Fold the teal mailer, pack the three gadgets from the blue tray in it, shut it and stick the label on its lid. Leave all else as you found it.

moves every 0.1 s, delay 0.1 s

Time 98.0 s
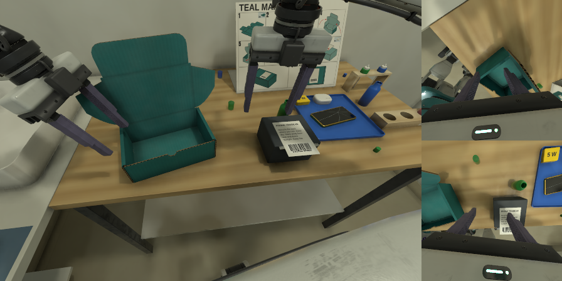C549 R537570338500600500599500488091e603518305 L444577319536593504511491599070e380528254 E483549

R543500517500520500500 L499504496495471490500e486506477
R543501518500521499500 L499505497496473491500e488505478
R543502517500521499500e514504487 L499509498498484495500
R543501517500520499500e513502487 L500512499
R543501517500520499500 L500513500
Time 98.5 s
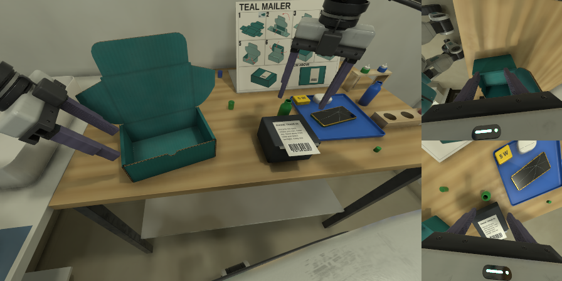C549 R561570347499600499587500450091e613521297 L444580317546587518463500593070e373530242 E483549

R543501517500520499500 L499511500
R543501517501520499500 L500506500
R542502517501520499500
R541508517500520500500
R539515516500520500500 L499506500
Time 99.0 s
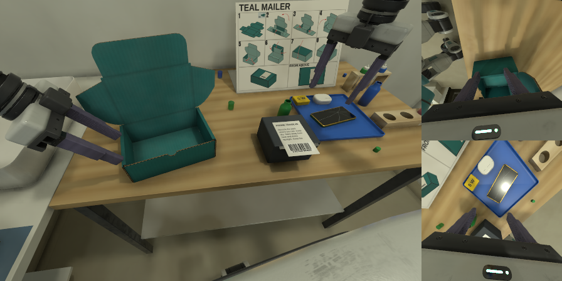C548 R585571357500600500561500421091e618523292 L444583317547587518463500593070e372532242 E483549

R535524515500520499500
R528530512500519499500
R516525507501512499500
R505516502
R500508501 L499506500500500501500
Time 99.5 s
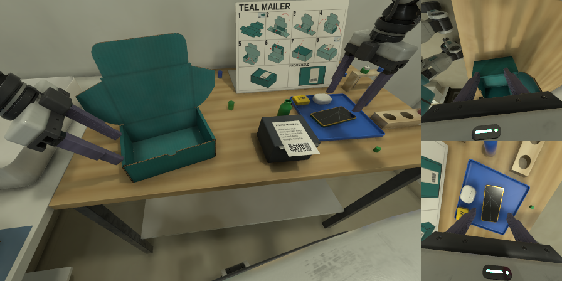C549 R602583363499600499531499405091e619527292 L444583317547587518463501593070e372532242 E483549

R499504501
hold
hold
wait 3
R499499500
hold
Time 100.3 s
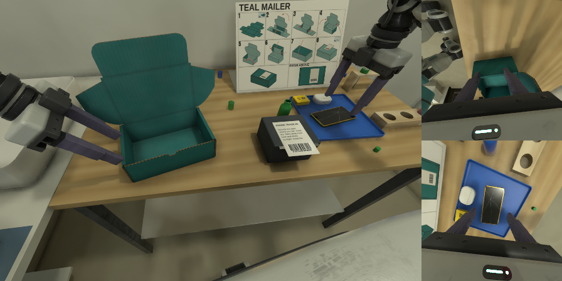C548 R602585363500600500531500405091e619528291 L444583317547586518463501593070e372532242 E483549

hold
R500500500
hold
R500502500500500500497
R504513501500500500497
R507524502
R505528501
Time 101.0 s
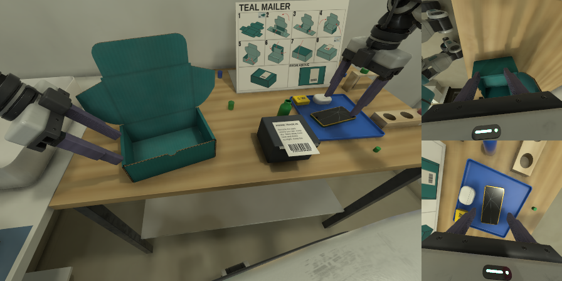C548 R603587363500600500531500405088e620529291 L444583317547586518463501593070e372532242 E483549

R501526500e501503500
R500518500
R500510501
R500506500
hold
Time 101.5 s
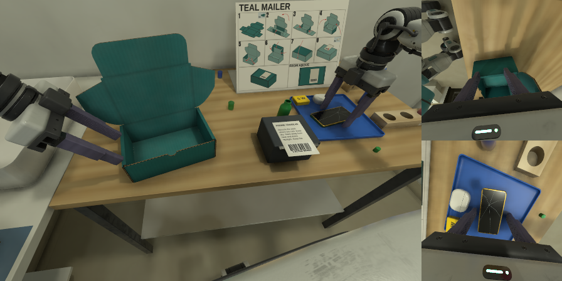C548 R604599363500600500531500405088e620531290 L444583317547586518463501593070e372532242 E483549

hold
R499500501500500500460
R499501501500500500460
R500501501500500500460
hold
R500500500500500500460
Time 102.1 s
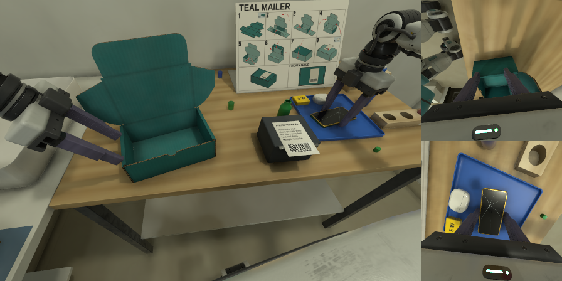C548 R604600364500600500531500405067e620531290 L444583317547586518463501593070e372532242 E483549

R500500500500500500490
R500500501499500500490
R500500501499500500490
R499501500
hold
hold
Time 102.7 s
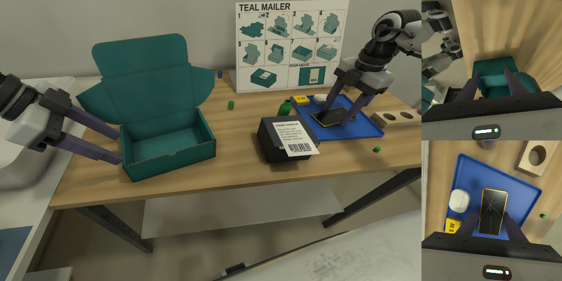C548 R604600364500600500531500405067e620531291 L444583317547586518463501593070e372532242 E483549

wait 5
R500501500
hold
hold
R500481500
R500460500500500500500
R499450501500497500500
R497452500500493500500
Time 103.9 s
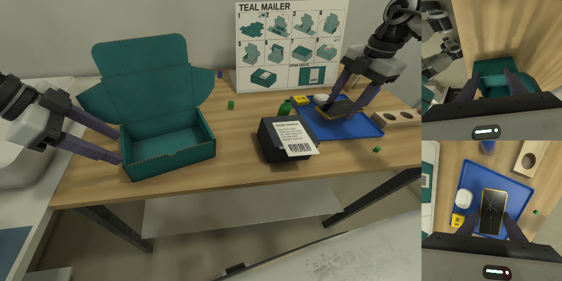C548 R604588363500600500531500405067e620529291 L444583317547586518463501593070e372532242 E483549

R488458496500488500500
R478465491500484500500
R467478486499482500500e498491500
R460491483499481500500e499493499
R457498481500481500500
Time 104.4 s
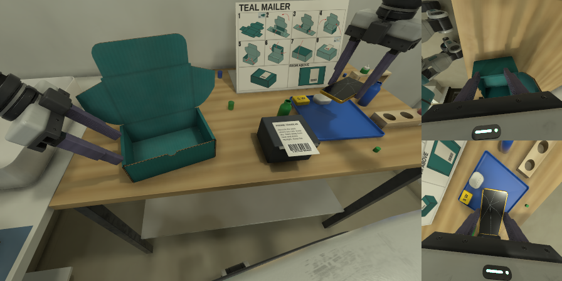C548 R592570359500600500556500417067e618524292 L444583317547586518463501593070e372532242 E483549

R456501481500482500500
R455501481499482501500
R455501482499481501500
R456501482499481501500
R456501481499481501500
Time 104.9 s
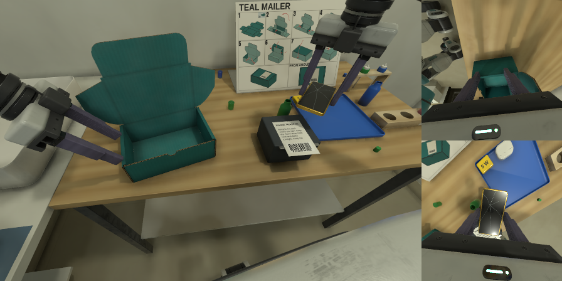C548 R568570348500600500582500443067e616522293 L444583317547586518463501593070e372532242 E483549

R456500481500482500500
R456500481500482500500e484489513
R456500482499481501500
R456500481499481501500
R456501481500482501500
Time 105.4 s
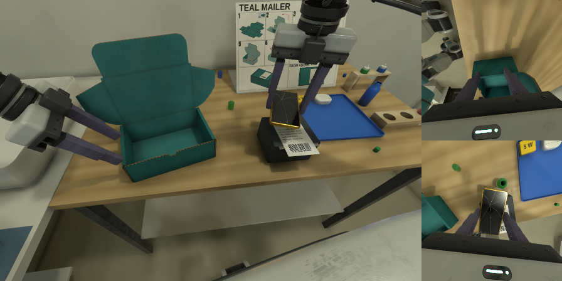C548 R543570337500600500597500476067e608518301 L444583317547586518463501593070e372532242 E483549

R456500483500482501500
R455501485499481500500e470491517
R454502488500481500500e465490517
R454502492500482501500e464493516
R453502494500482501500e462496515
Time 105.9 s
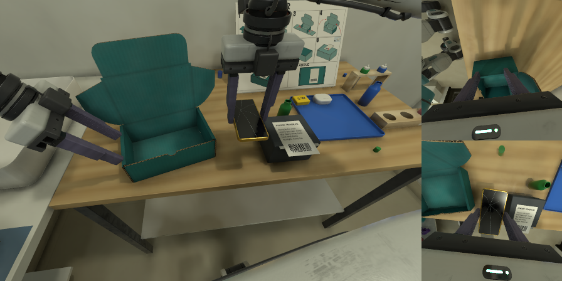C548 R518571329501600500599499512067e592514310 L444583317547586518463501593070e372532242 E483549

R453503496500483501500e459497513
R453503497500486501500
R453503497500492501500
R453503497
R452504497
